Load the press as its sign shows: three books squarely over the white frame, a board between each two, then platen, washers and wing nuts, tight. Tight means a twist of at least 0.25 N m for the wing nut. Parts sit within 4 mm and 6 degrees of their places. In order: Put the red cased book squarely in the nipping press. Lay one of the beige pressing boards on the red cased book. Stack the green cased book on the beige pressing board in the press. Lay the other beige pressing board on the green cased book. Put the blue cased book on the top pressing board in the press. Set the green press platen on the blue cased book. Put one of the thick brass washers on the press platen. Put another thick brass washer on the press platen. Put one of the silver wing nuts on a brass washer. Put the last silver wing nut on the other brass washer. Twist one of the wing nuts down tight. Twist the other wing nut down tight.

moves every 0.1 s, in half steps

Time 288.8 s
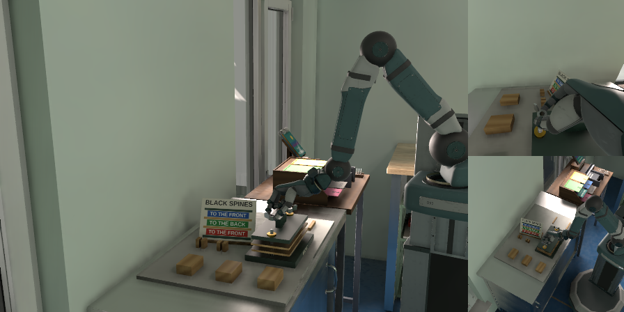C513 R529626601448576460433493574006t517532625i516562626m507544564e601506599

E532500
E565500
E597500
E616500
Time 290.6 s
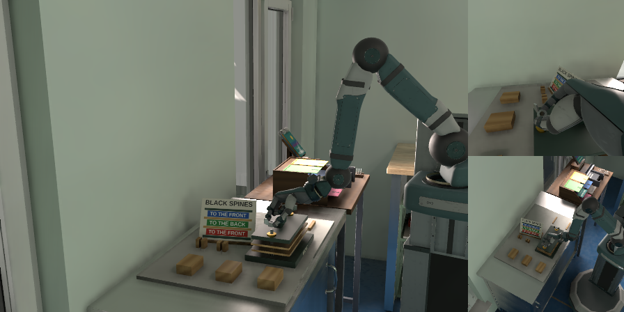C513 R529632600447574459434494575006t517532625i516562626m507544564e596511600

hold
hold
hold
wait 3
R500504500498502500500
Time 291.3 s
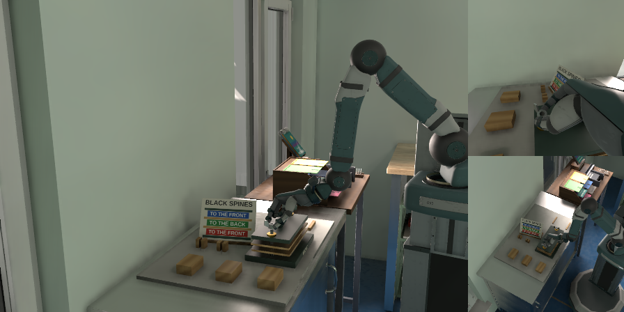C513 R529633600446573458435495575006t517532625i516562626m507544564e595512600

R500508502498502502500
R500512502
R500514500
R500514500
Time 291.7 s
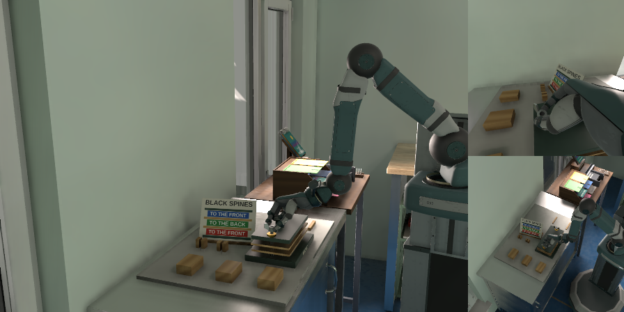C513 R529635600445573458435495576006t517532625i516562626m507544564e593514600

R500512500
hold
Ri501492497
Rt500509498i501490497
Rt500510498i501489497m500501499
R500502500t500512497i502488497
Rt500513496i502487496
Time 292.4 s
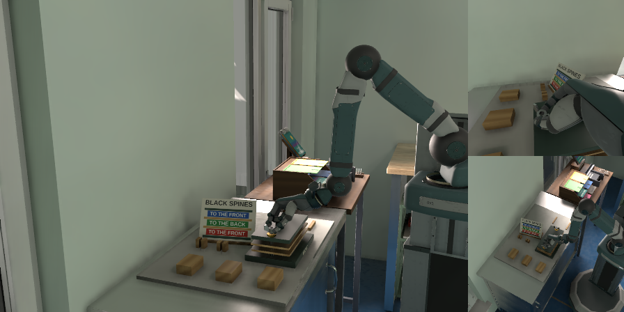C513 R529636600445572458435494576006t517533625i515561626m507545563e591515600

Rt500514496i502485495m500500499
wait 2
Rt500507498i501493498
Rt501500500i500501500
Rt500498500i500502500
Rt500496500i500504500
Rt499490500i500510500m500500502
Rt498485499i500515499m500500504
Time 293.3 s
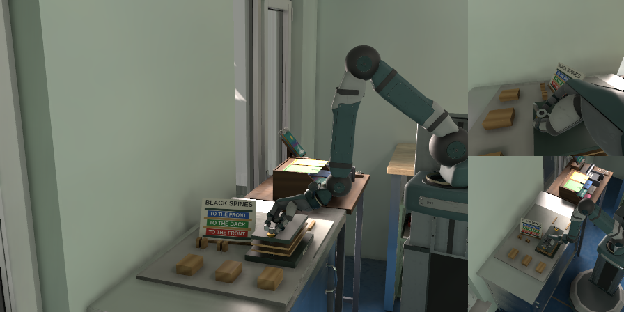C513 R529637600445572458435494576016t517526625i515569626m507545564e591515600

R500500500t498488499i500511499m500500506
Rt499494500i500505500m499500506
Rt499499500m499500506
Rm499499505
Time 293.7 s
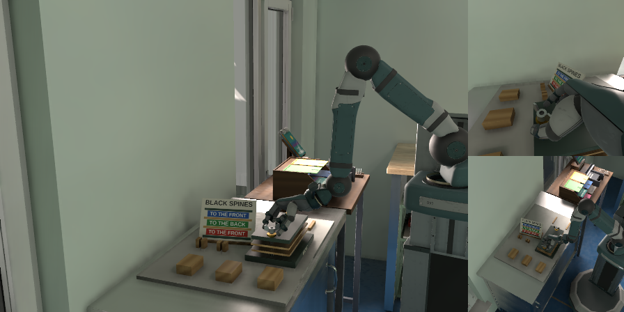C513 R529637600445572458435494576029t516517624i515577626m506545571e591515600

R500490500m500499504
R500472500m500500502
R500452500m500500501
R502436500
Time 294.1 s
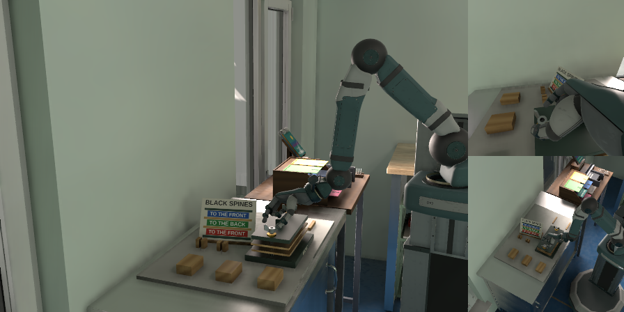C513 R529630601445572458435494576028t515517624i515577626m506544574e595511600

R502436500
R500448500
R498466498
hold
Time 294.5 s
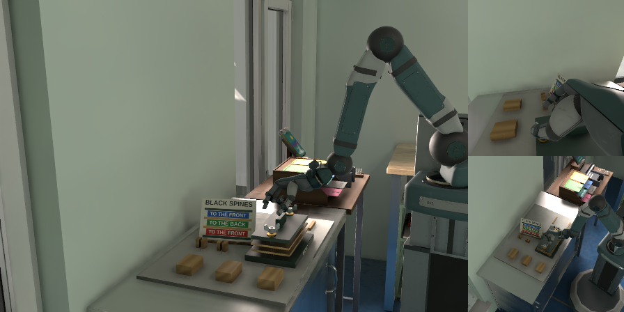C513 R529620600445572458435494576028t515517624i515577626m506544574e605503598

hold
R500500500
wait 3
Rt504502500i500503500m500500501
Rt529517498i501516499m499502517
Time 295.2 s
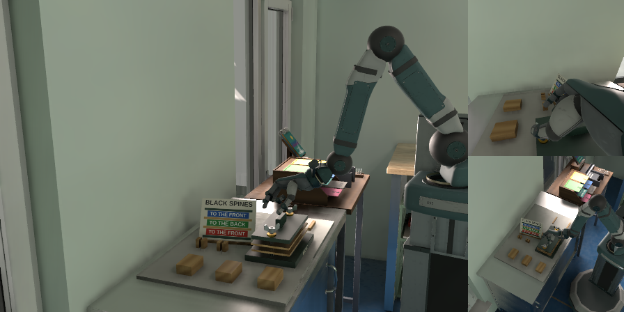C513 R529620600445572458435494576028t516518624i515577626m506544574e606502598

Rt549538486i502541490m498527545
Rt549558469i507557477m498579545
Rt522567456i509549474m499600517
Rt491557459i509528481m500586484
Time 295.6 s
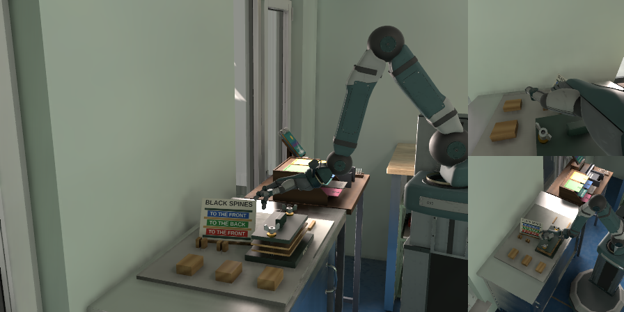C513 R529620600445572458435494576035t573570599i521631608m504609626e606502598

Rt484534475i506511490
Rt493510492i501500501m500511491
Rt498494505i494478518m499481513
Rt495479512i491445529m499432520
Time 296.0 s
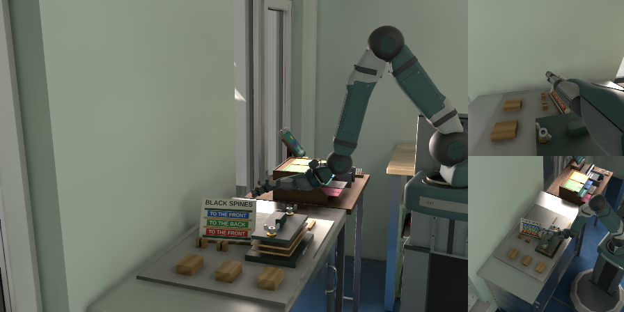C513 R529620600445572458435494576026t559601577i525638604m504647608e606502598

Rt483465512i492419523m501401488
Rt471456503i497428508m503416460
Rt471460496i500454498m502456455
Rt479474495i501482496
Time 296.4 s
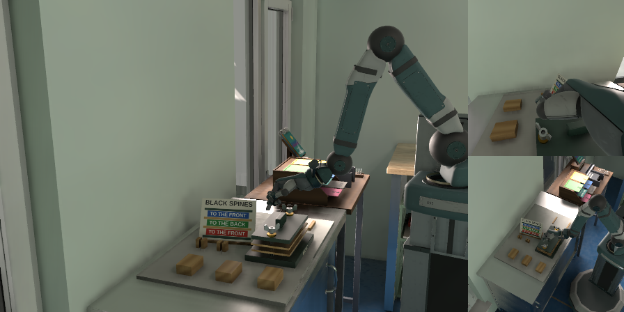C513 R529620600445572458435494576000t534558586i517554626m506546586e606502598

Rt490488496
Rt495497497i500497499m500499494
R500500500502498500500t497497497m500500495
R500500498508494497500i500499500
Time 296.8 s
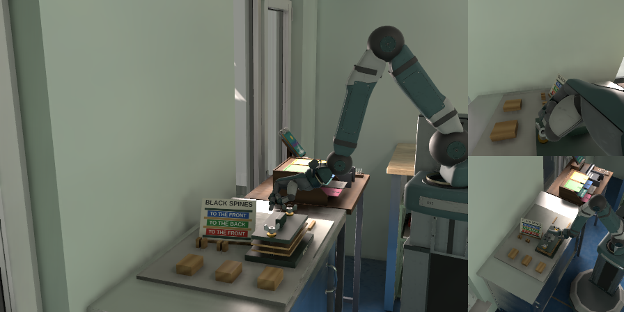C513 R529620600445573459435494576000t523546581i517549625m506543575e606502598

R500500498513490496500
R498500498521486494500
R498500498527482493500
R498500498529478491500
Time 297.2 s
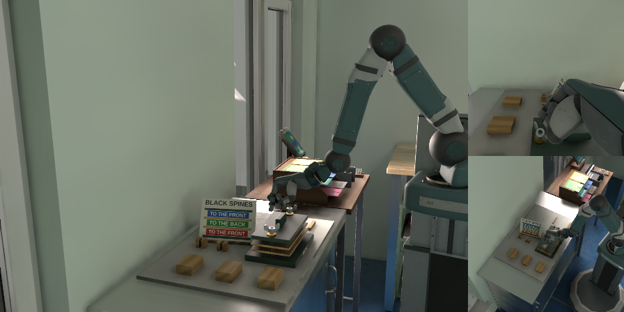C513 R529621600452580464427487568000t521544580i517548625m506544574e607502598

R499500496529478491500
R499500496529478493500
R497502496529478493500
R497502496529476491500
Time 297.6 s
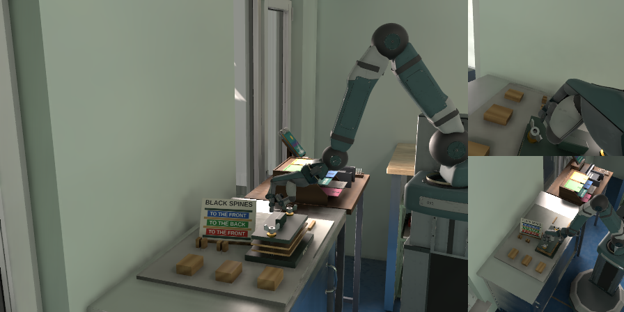C513 R529621600462589475417479551000t521544580i517548625m506544574e608501597

R499502496529476491500
R499502496527476493500
R499500496527476493500
R497500496527476493500
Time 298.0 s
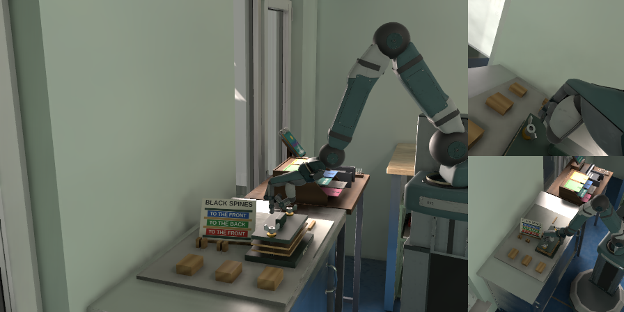C513 R529622600470595488408475532000t521544580i517548625m506544574e609500596

R499502496527476493500
R499504496525478494500
R500510498519482495500
R500522498512490496500
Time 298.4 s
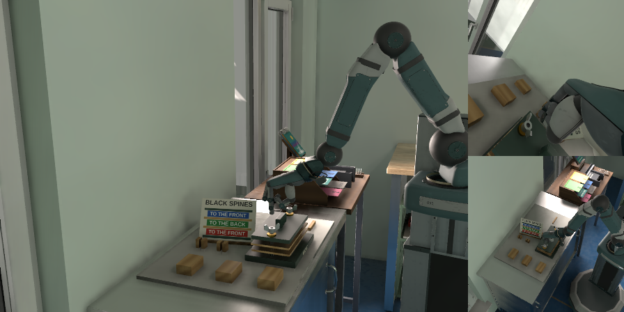C513 R529623600475597501404475513000t521544580i517548625m506544574e609500596

R500524498
R500514500
R500504500500500502500
hold
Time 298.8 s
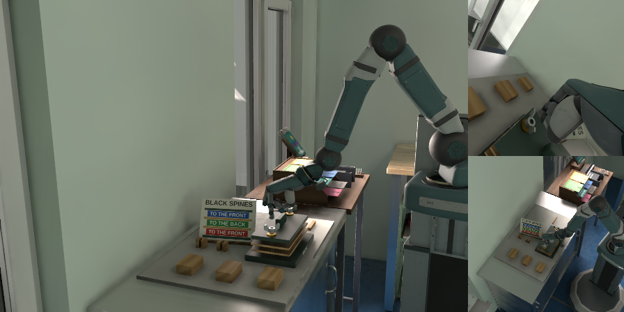C513 R529626600476597502404475510000t521544580i517548625m506544574e606502596

hold
hold
R497502494500498500500
R493506485500496500500
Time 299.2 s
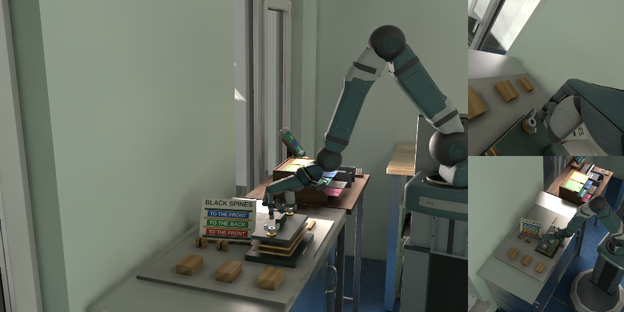C513 R529626599475597502404475509000t521544580i517548625m506544574e606502596

R490514477500494500500
R490524479502494500500
R493528485
R497528492500498500500
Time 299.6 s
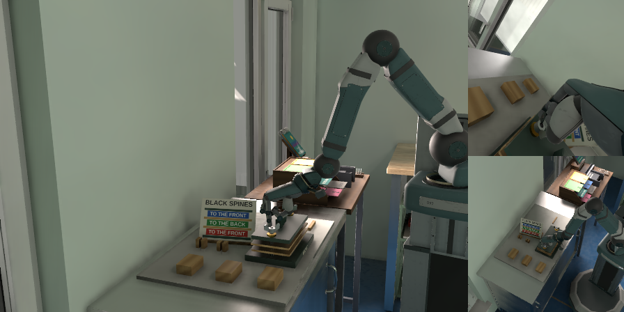C513 R527631596475597502403475506000t521544580i517548625m506544574e602505595

R492520503
R480510515500504500500
R479502532500508500500
R489500544500510500500i500499500
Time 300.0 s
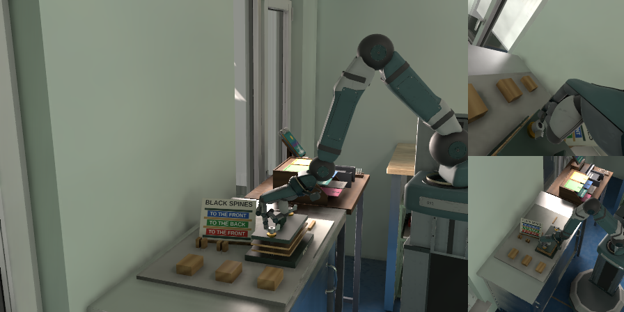C513 R524633600476597503404475509000t521544580i518546624m506544574e599508596

R510500547500510500500i500501500
R529500542500510500500
R544500523i500501500
R551500502
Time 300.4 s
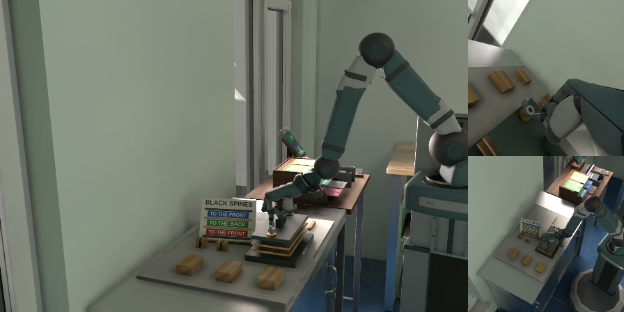C513 R530633606476597504404475514000t521544580i518547624m506544574e600507599

R545500478500496500500i499503501
R530500459500492500500
R507500448500488500500i499503501
R487502447500488498500i500501500
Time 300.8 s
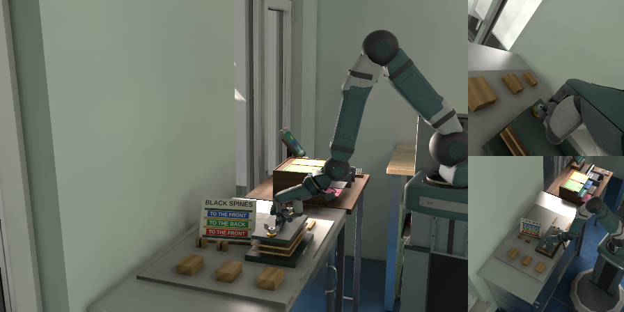C513 R535633598475597502404475509000t521544580i517549625m506544574e602505596

R467502459500490498500
R453502475500494500500i499500500
R449500498i500501500
R455498522500504500500
